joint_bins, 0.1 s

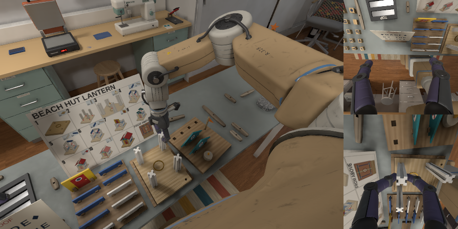R joints 90 28 -114 89 -67 1 -25, 400 -250 123, -3 -1 -100, -100 7 3, 14, tips 0 -14 145, 0 16 146. L joints 121 32 -101 115 -83 25 -97, 345 222 344, 0 0 -100, 0 -100 0, 126, tips 0 75 146, 0 -74 147. Torso joints 606. Base. Head -38 48. Camera 79 -49 678, 52 -41 -75, -62 -79 0

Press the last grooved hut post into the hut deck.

127 128 128 127 129 127 127 0 128 128 128 128 128 128 128 128 128 128 128 128 128 255 128 128 128 128 128 128 128 128 128 128 128 128
